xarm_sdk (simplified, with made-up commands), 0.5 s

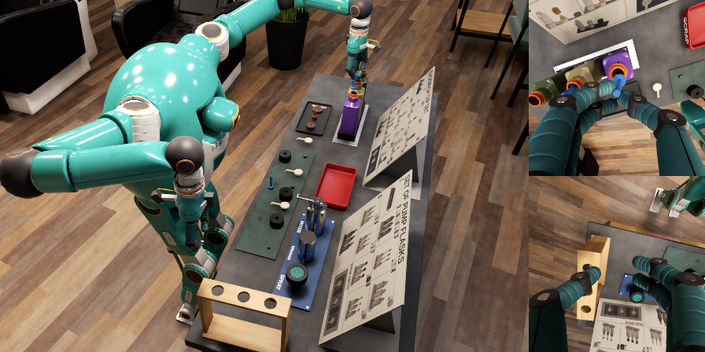R 269 -433 1092, 0 0 -100, -26 97 0, 36, tips 0 -27 145, 12 26 147, -12 26 147. L 478 410 1068, 5 2 -100, -37 -93 -4, 0, tips 0 9 145, 12 -10 147, -12 -6 145. Base. Camera 605 -985 1866, -23 69 -69, 95 31 0
right.set_servo_cartesian([269.1, -433.5, 1092.3, -179.8, -0.2, -164.8])
right.set_gripper_position(244)
right.move_thumb(0.0, -27.5, 145.5)
right.move_index(11.5, 25.7, 146.5)
right.move_middle(-11.5, 25.9, 146.7)
left.set_servo_cartesian([478.0, 410.2, 1068.2, -177.7, -2.3, -22.0])
left.set_gripper_position(0)
left.move_thumb(0.0, 9.3, 145.3)
left.move_index(11.5, -9.5, 147.1)
left.move_middle(-11.5, -5.8, 145.5)
base.move(0.0, 0.0, 0.0)

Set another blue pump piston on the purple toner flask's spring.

right.set_servo_cartesian([269.3, -434.0, 1092.0, -179.8, -0.2, -164.8])
right.set_gripper_position(242)
right.move_thumb(0.0, -27.3, 145.5)
right.move_index(11.5, 25.8, 146.5)
right.move_middle(-11.5, 26.1, 146.6)
left.set_servo_cartesian([479.9, 410.4, 1058.0, -175.9, -4.2, -22.1])
left.set_gripper_position(2)
left.move_thumb(0.0, 5.5, 143.7)
left.move_index(11.5, -3.9, 145.2)
left.move_middle(-11.5, -5.6, 145.4)
base.move(0.0, -0.1, 0.0)
